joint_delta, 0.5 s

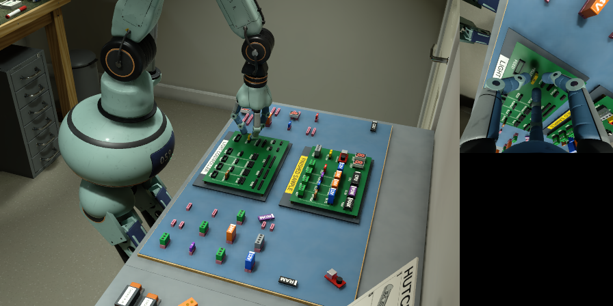R joints -7 10 134 -2 31 7, 310 38 922, -4 0 -100, 100 1 -4, 23, tips 0 -20 146, 17 9 147, -17 10 146. Torso joints 269. Base. Camera 677 -1129 1684, -29 78 -56, 94 35 1

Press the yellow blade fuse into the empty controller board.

R499486509495495506492t500505500i497498500m503498500 B500500500
